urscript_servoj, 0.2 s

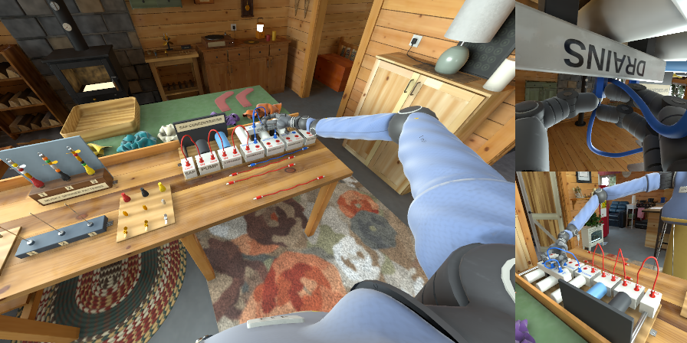R joints 77 45 -112 60 21 25 -2, 1112 -343 145, 71 67 -23, -69 72 -6, 1, tips 0 -15 159, 15 13 160, -15 4 160. Torso joints 758. Base. Head -16 46. Camera 126 -20 762, 67 -19 -72, -28 -96 0
servoj([1.3450, 0.7862, -1.9597, 1.0552, 0.3606, 0.4348, -0.0387])
rq_move(253)
set_thumb([0.000, -0.015, 0.159])
set_index([0.015, 0.013, 0.160])
set_middle([-0.015, 0.004, 0.160])
set_torso([0.758])
set_base([0.000, 0.000, 0.0000])
set_head([-0.2790, 0.8014])

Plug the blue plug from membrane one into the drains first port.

servoj([1.3435, 0.7856, -1.9560, 1.0534, 0.3649, 0.4361, -0.0395])
rq_move(251)
set_thumb([0.000, -0.018, 0.158])
set_index([0.015, 0.017, 0.159])
set_middle([-0.015, 0.015, 0.159])
set_base([0.000, 0.000, 0.0003])
